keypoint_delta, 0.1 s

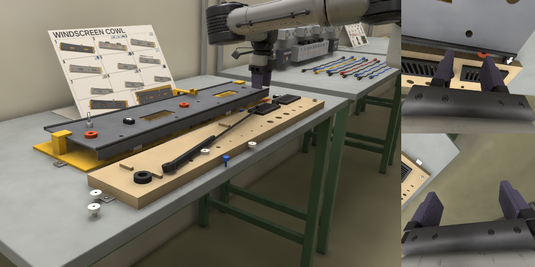R 623 25 1476, 0 100 0, 93 0 38, 94. L 217 286 1302, 0 100 0, 62 0 79, 45. Base. Camera 344, 1 34 94, 100 -2 0

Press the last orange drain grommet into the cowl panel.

R500500500 L527505518499500500499501500 B500500500
